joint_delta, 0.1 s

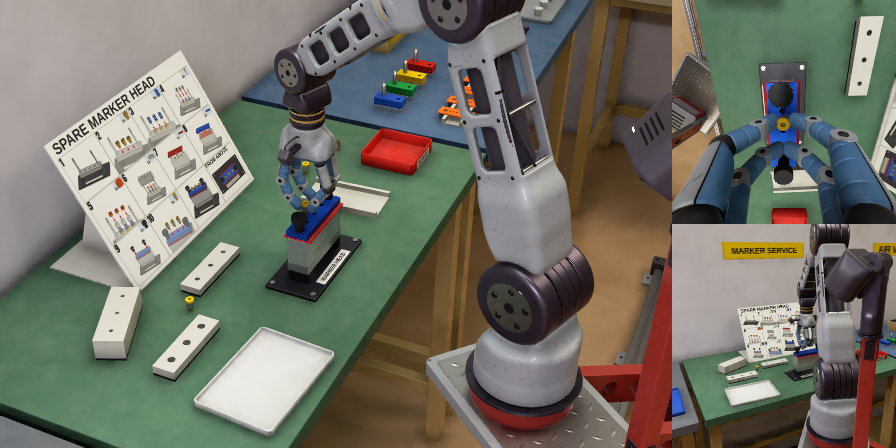R joints 69 15 113 0 52 -20, 461 -436 150, -1 1 -100, 66 -75 -1, 8, tips 18 -12 146, 18 12 146, -18 5 146, -18 -6 146. Torso joints 378. Base. Camera 1003 909 1078, -33 -76 -56, -91 41 0

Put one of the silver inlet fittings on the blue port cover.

R499503505500492501492t500510496i500485494m500486493r500513494 B500500500
